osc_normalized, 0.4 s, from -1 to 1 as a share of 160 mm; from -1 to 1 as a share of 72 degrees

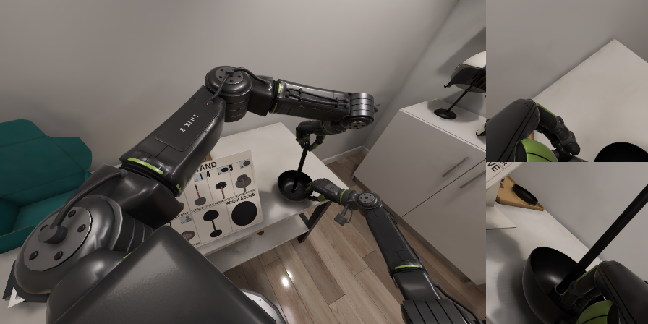R 571 68 51, 9 35 -93, 25 90 37, 0, tips 15 38 124, 24 51 124, 6 52 126, -10 43 56, -22 41 51. L 590 143 271, 1 0 -100, -44 -90 0, 4, tips 18 -36 124, 23 -53 124, 7 -58 125, -10 -43 56, -22 -42 51. Base. Head 37 46. Camera 88 48 675, 55 41 -73, 60 -80 0

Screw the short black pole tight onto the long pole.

[-0.001, 0.002, 0.001, 0.000, 0.000, 0.000, 0.99, 0.000, 0.000, 0.000, 0.000, 0.000, 0.000, 0.000, 0.000, 0.000, 0.000, 0.000, 0.000, 0.000, 0.000, 0.000, -0.019, -0.009, -0.008, -0.002, 0.005, -0.666, 1.00, -0.018, 0.013, 0.007, 0.000, -0.007, 0.000, -0.001, -0.012, 0.004, 0.000, 0.000, 0.000, 0.000, 0.000, 0.000, 0.000, 0.000, 0.000, 0.000, 0.000]
